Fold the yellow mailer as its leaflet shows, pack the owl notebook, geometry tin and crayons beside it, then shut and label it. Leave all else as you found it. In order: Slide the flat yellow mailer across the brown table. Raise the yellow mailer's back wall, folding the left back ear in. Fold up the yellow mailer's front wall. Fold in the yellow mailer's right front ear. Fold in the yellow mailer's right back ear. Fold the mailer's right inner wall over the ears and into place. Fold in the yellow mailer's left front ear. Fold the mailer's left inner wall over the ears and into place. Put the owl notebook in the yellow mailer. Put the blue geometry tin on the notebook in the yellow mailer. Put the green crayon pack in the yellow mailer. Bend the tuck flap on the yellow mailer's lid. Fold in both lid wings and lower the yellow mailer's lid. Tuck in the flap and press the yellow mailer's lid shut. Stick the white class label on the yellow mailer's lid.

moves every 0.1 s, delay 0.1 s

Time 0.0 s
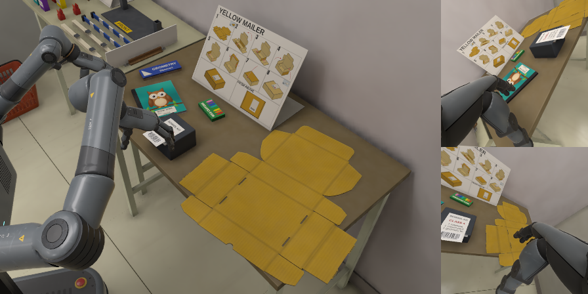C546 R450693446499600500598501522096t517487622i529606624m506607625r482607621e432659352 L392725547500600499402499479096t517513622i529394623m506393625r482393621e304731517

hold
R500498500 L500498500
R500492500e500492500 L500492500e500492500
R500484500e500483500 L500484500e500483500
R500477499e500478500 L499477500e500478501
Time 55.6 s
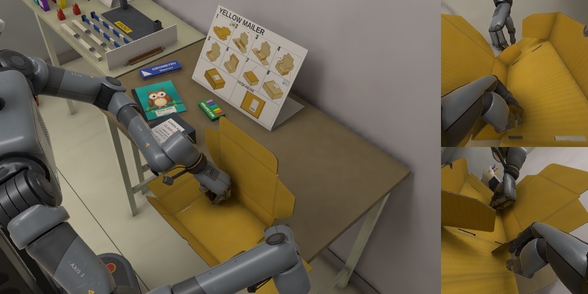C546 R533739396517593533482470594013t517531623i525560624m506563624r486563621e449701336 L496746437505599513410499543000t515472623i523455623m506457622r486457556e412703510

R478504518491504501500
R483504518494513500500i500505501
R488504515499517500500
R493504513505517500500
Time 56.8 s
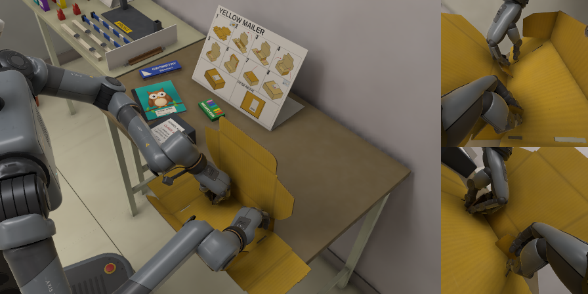C546 R520740411538588527542457580015t517531623i525562625m506563625r486563621e419716330 L495746437505599513410499543000t514472623i523455623m506457622r486457556e412703510

R501504510506517497500m500501500
R501504510506517497500
R502505510505517496500
R503505511505517496500
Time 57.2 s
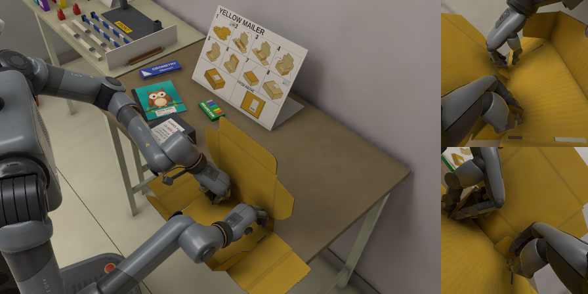C546 R520740415550583524558447562014t517531623i525562625m506563625r486563621e406729348 L495746437505599513410499543000t514472623i523455623m506457622r486457556e412703510

R503505509504514497500
R503504506502509498500e486508529
R504502500498498501500m500501501e506497489
R504501494495487503500e525486455
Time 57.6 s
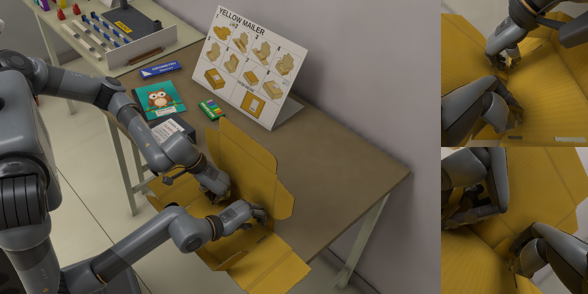C546 R520740417555581521563444553014t517531623i525562625m506562624r486563621e401733358 L495746437506599513410499543000t514471623i523455623m506457622r486457556e412703510

R505500491494483504500
R505499490493483505500
R505498491493482505500m500501500
R504498491493482505500
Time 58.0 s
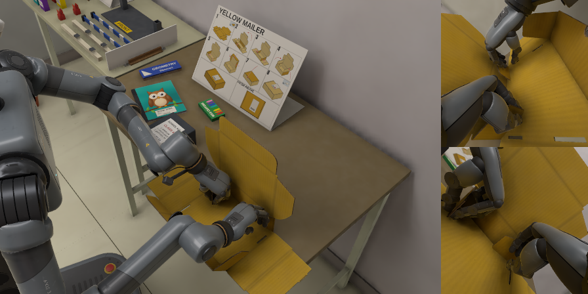C546 R520739413544586525550453573014t517531623i525562625m506562625r486563621e415721334 L495746437506599513410499543000t514471623i523455623m506457622r486457556e412703510

R504499491493483504500
R505499491493483504500m500501500e529461475
R506498491493483504500e527466484
R508497491493483503500e525474492
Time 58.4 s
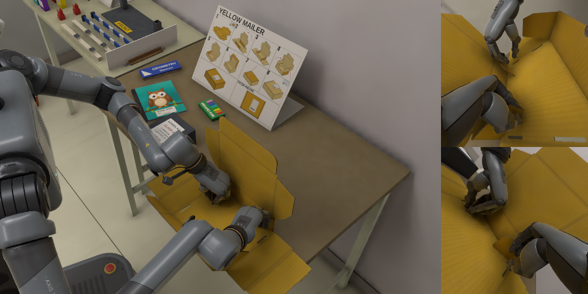C546 R520738408533591526530464588014t517531623i525562625m506563625r486563621e428703322 L495746437506599513410499543000t514472623i523455623m506457622r486457556e412703510

R508497491493483503500
R508498492493483502500
R508498492493483502500
R508498491493483502500
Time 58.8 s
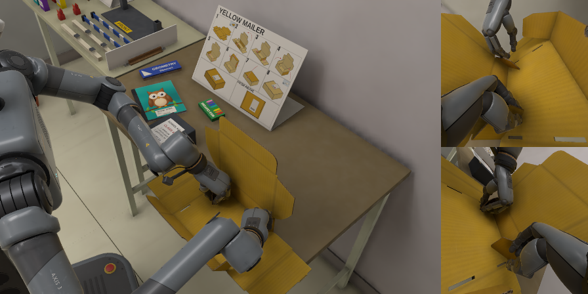C546 R522736404525594523507475596015t517531623i525562625m506563625r486563621e437697323 L495746437506599513410499543000t514471623i523455623m506457622r486457556e412703510

R512497489494482502500m500499500
R517497485498483502500
R523498478504489504500
R527500472508496507500
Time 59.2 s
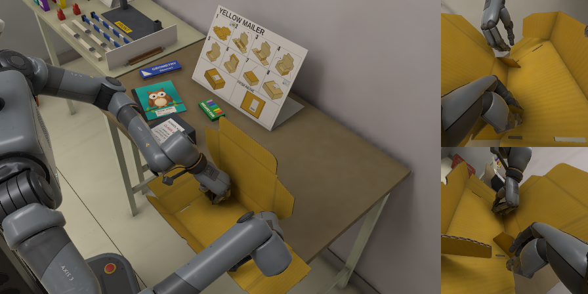C546 R528734397516595526485476596014t517531623i525562625m506562625r486563621e447695329 L495746437506599513410499543000t514471623i523455623m506457622r486457556e412703510

R524501470509505509500
R518502472507511511500
R515502474505513511500
R513502477503512510500
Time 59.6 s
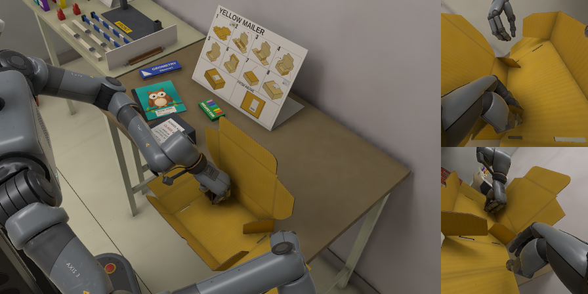C546 R535733385506593536500464593014t517531623i525562625m506562625r486563621e450694331 L495746437506599513410499543000t514471623i523455623m506457622r486457556e412703510

R509503486502507506500
hold
hold
hold
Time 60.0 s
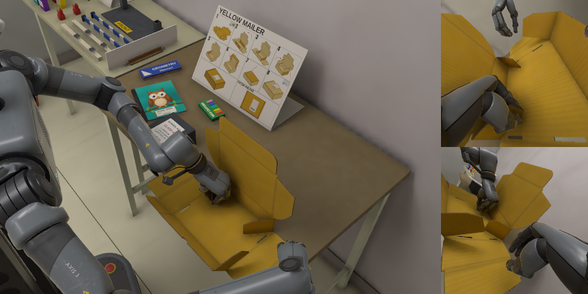C546 R537733381504593538508462592014t517531623i525562625m506562625r486563621e450694331 L495746437505599513410499543000t514471623i523455623m506457622r486457556e412703510

R497504486504506502500t500497500i500503500m500503500r500503500 L501515504
R491505472508512504500t500492500i501509500m500509500r499508500 L501511504
R487506465511514504500t500486500i501514500m500514500r499513500e468504477 L500507504
R484507464512514504500t500483500i502516500m500515500r499512500 L500503503
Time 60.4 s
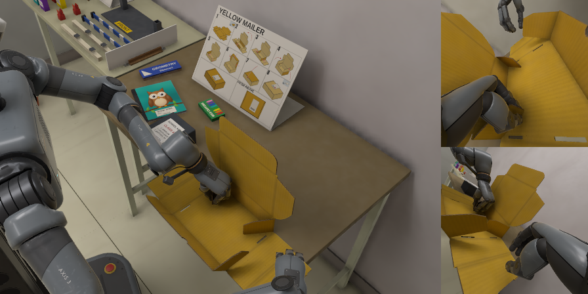C546 R533734371506588546523453585029t517524623i526570625m506570625r485570621e441696324 L495746437505599513409499542000t515471623i523455623m506457622r486457556e412703511

R480511464513513503500t500482500i502517500m500516500r499516500 L500498503
R476517464515512501500t500482500i502517500m500518500r498518500 L500496503
R472523464516510499500t500482500i502517500m500519500r498518500 L500501501
R470527465516509498500t500487500i501512500r499514500 L500509500
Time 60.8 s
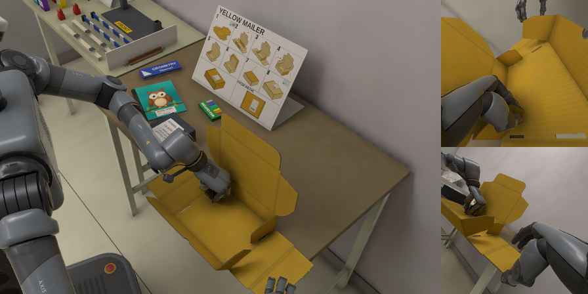C546 R523740356515576563538437568074t517502624i528592625m506592625r483591622e425702320 L495745438505599513409499542000t516471623i523455623m506457622r486457556e412703511

R473526470514508498500 L501514499
R478521477511505498500e485512504 L500517500
R489513488506502500500 L500518501
R499507496502501501500
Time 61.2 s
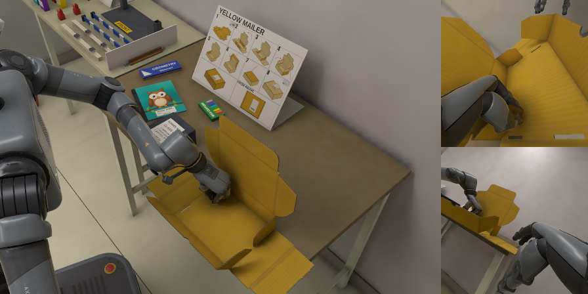C546 R513748346523564573541426553087t517494624i528599625m506599625r483599622e418708322 L495746438506599513409500542000t515472623i523455623m506457622r486457556e412703511

L501518501
R503502500
R503504500 L500518501
R506516502500499500500
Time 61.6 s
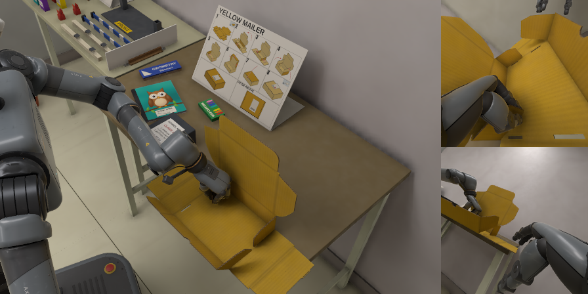C546 R513748346523564573542425552087t517494624i528599625m506599625r483599622e418708322 L495746438506599513409499542000t515472623i523455623m506457622r486457556e412703510

R508530503500498500500
R509537504500498501500
R509538505500498501500
R509530507
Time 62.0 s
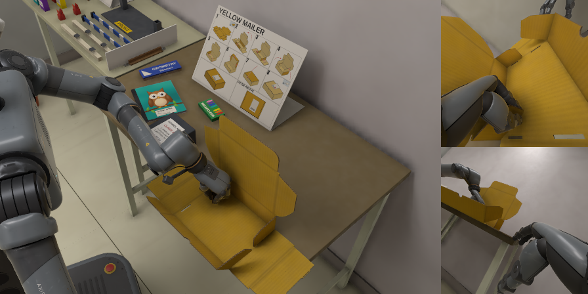C546 R516762347521564574540425553087t517494624i528599625m506599625r483599622e430711329 L495746438505599513409499542000t514472623i523455623m506457622r486457556e412703510

R510519509499499501500
R513512513
R516507517
R515503517
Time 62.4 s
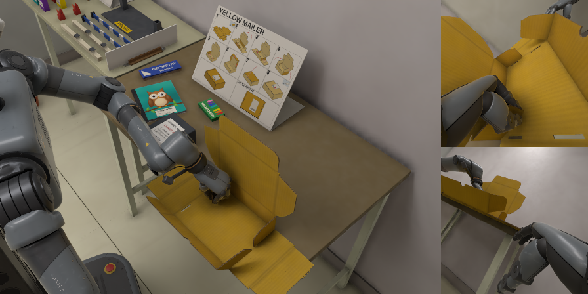C546 R521767353521564574540425554087t517494624i528599625m506599625r483599622e438710335 L495746438505599513409499542000t514472623i523455623m506457622r486457556e412703510

R512500513
R509495508
R506489505
R504481503500498500500e489498489
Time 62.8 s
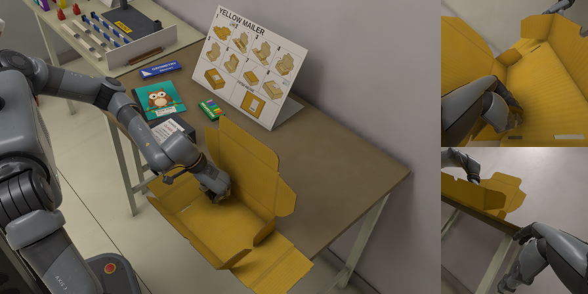C546 R524765357520564574540426554087t517494624i528599625m506599625r483599622e438711336 L495746438505599513409499542000t514472623i523455623m506457622r486457556e412703510

R503475502500495501500e494493488
R504472503500490502500m500501499e506489493
R504470506499486503500e518486497
R502467510499484504500e516484498
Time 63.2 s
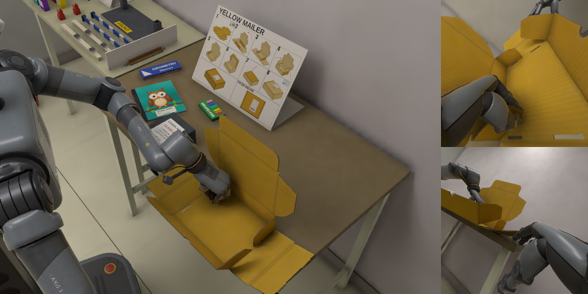C546 R524751359508565575533427560087t517494624i528597625m506599624r483599622e438707332 L495746438505599513409499542000t514472623i523455623m506457622r486457556e412703510

R498464513499485505500i500502499
R491463519499491505500
R484466525499496505500i500503499
R482475525499501505500
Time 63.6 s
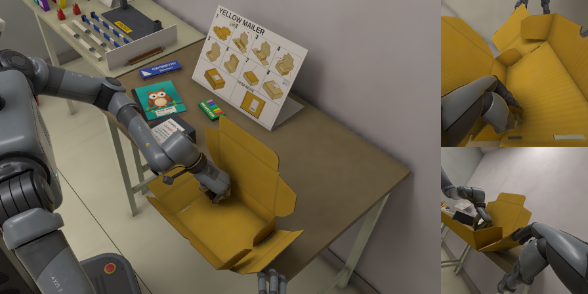C546 R520737365493567574529430566087t517494624i528597625m506600624r483599622e438704328 L495746438505599513409499542000t514472623i523455623m506457622r486457556e412703510

R485483521500503503500i500504499
R492492513501502502500
R499499504501501501500
Ri500503500
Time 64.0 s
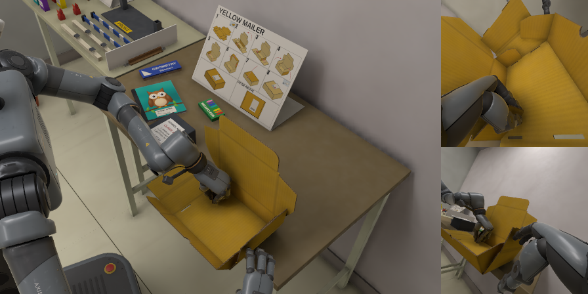C546 R513730373493567574534432565088t517494624i528599624m506600624r483599622e426705322 L495746438505599513409499542000t514472623i523455623m506457622r486457556e412703510

hold
hold
Ri500501500
Ri500500499
R503502500
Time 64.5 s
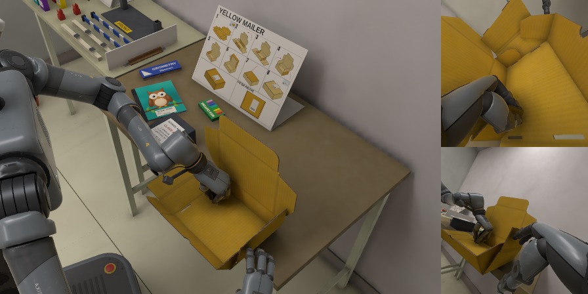C546 R513730373493567574534432565089t517494624i528600625m506600624r483599622e426705322 L495746438505599513409499542000t514472623i523455623m506457622r486457556e412703510

hold
hold
Ri500499501
Re499505503
Re498512510
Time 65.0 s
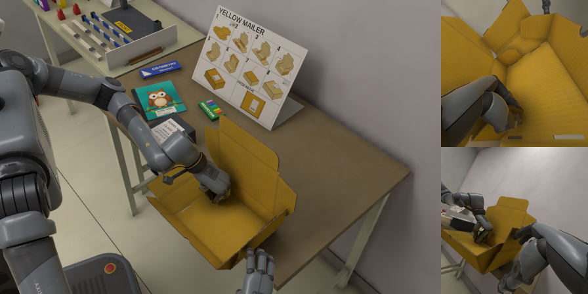C546 R513730373493567574534432565089t517494624i529600624m506600624r483599622e426705322 L495746438505599513409499542000t514472623i523455623m506457622r486457556e412703510

Ri500499500e499517515
Ri500499500e499513512
Ri500499500
hold
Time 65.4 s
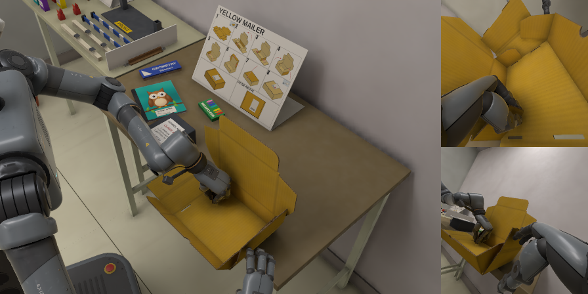C546 R513730373493567574534432565088t517494624i528599625m506600624r483599622e425711327 L495746438505599513409499542000t514472623i523455623m506457622r486457556e412703510

hold
R496504503501507499500
R489506506503515498500
R486505506504518498500
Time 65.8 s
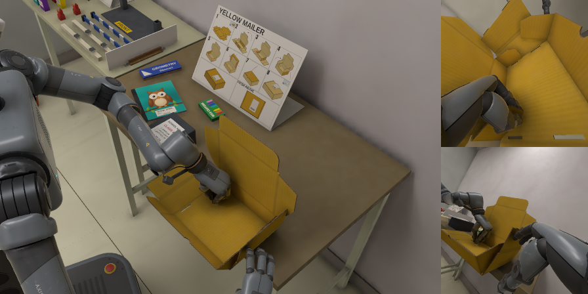C546 R512731373499566575538431561088t517494624i528598625m506600624r483599622e417714326 L495746438505599513409499542000t514472623i523456623m506457622r486457556e412703510

R486505507503518497500
R486505510502518498500
R486504513501517499500
R488502517498514499500
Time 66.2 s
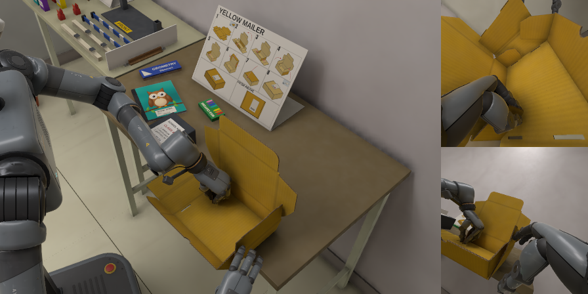C546 R506731376520563575549427548088t517494624i528599625m506600624r483599622e400718328 L495746438505599513409499542000t514472623i523456623m506457622r486457556e412703510

R492500520495511500500
R499498522493504501500
R506497523492497502500e512486483
R511498523489493504500i500501500e528482477
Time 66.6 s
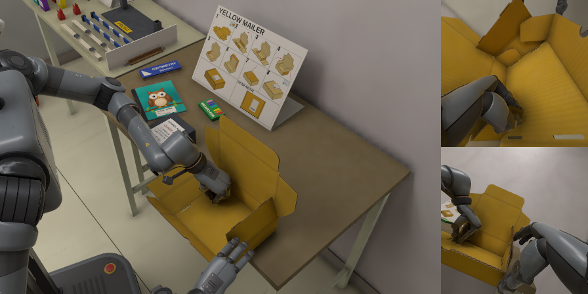C546 R502730385532568566556430544088t517494624i528598625m506600624r483599622e391714325 L495746438505599513409499542000t514472623i523456623m506457622r486457556e412703510

R513500521486491506500
R511501519484491505500
R509503517482492503500
R506505515481493500500t501503501
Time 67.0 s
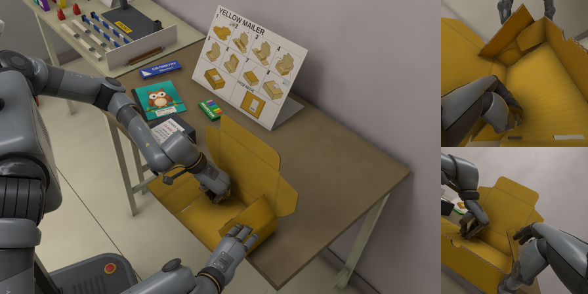C546 R505730391521580556555443561091t516492623i528600625m506600624r483599622e401707318 L495746438505599513409499542000t514472623i523456623m506457622r486457556e412703510

R503507512481494499500t501504501
R502508509481496497500t501505501i500499500
R502508507481497496500t501506501
R502507505482497495500
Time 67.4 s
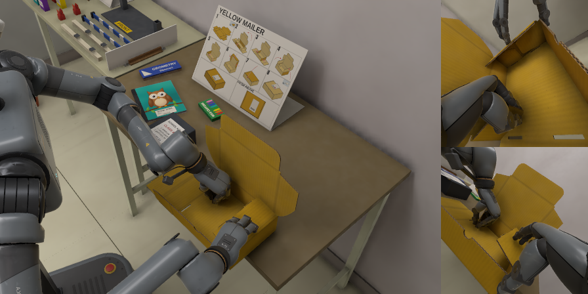C546 R505732395520593531547463580090t517492623i528599625m506600624r483599622e412697313 L495746438505599513409499542000t514472623i523456623m506457622r486457556e412703510

R502507501484495496500t501505501 L501518502
R502507495490489499500t500505501
R502506490495484502500i500498501m500499501
R506506490497482503500t499503501
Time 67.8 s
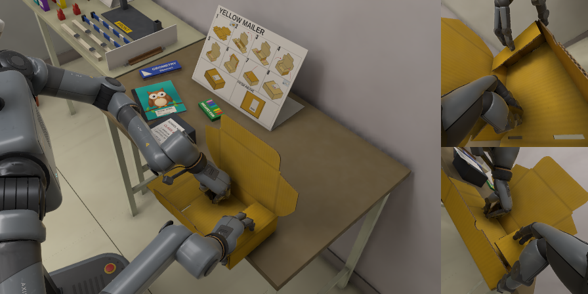C546 R505733395523596517538475589089t518495624i529601624m506601624r483599622e416693311 L495746438506599513409499542000t514472623i523456623m506457622r486457556e412703510

R509506494499481503500t499499500
R511506496500481504500t499497500i500496501m500496501 L501518502
R511506497500481504500m500496501
R511506498500482503500m500495500
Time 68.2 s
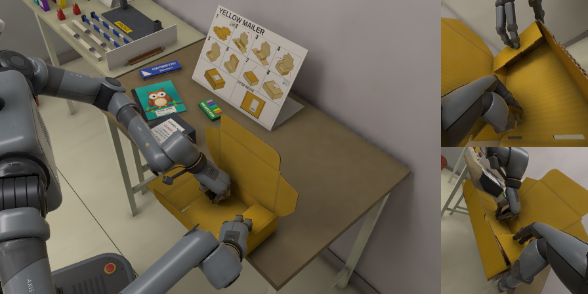C546 R507734393514596523509476597088t517495624i528599625m506601625r483599622e426692314 L495746438505599513409499542000t514472623i523456623m506457622r486457556e412703510

R510507498500484503500
R507505498499490502500
hold
Ri500499500m500497501
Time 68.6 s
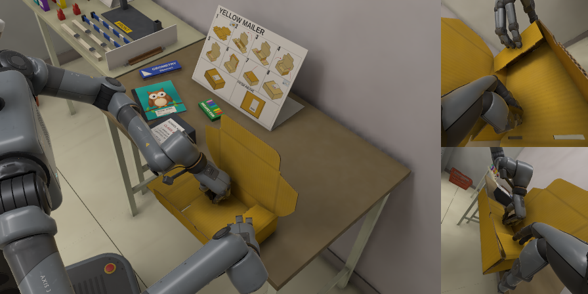C546 R509734392508596526491474596087t516495624i528598625m506599624r483599622e432694318 L495746438505599513409499542000t514472623i523456623m506457622r486457556e412703510

hold
R504505499499499502500i500498500m500495501r500499500
R506505501500494502500t500506499i499493499m500490500r501493499
R507504502501490503500t500510499i499490499m500488500r501490499
